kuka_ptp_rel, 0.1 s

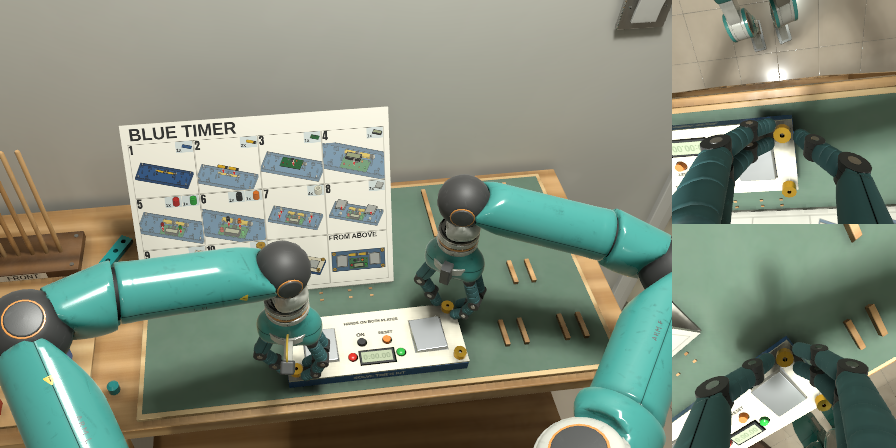R joints 100 80 -53 117 100 -100 -164, 456 -247 53, -2 -2 -100, -70 -71 3, 19, tips 0 -19 145, 12 17 147, -12 17 147. L joints 135 51 -88 113 -71 78 159, 418 20 53, -1 -3 -100, 34 94 -3, 19, tips 0 19 146, 12 -17 147, -12 -18 147. Torso joints 353. Base. Camera -124 135 985, 63 -21 -74, -31 -95 1

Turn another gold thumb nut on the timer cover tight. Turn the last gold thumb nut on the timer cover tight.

R: PTP_REL {A1 -0.12, A2 0.04, A3 -0.02, A4 0.07, A5 -0.08, A6 0.10, A7 -0.01}
L: PTP_REL {A1 -0.03, A2 -0.01, A3 -0.01, A4 0.10, A5 -0.06, A6 -0.05, A7 0.11}
L: GRIP(19.1)
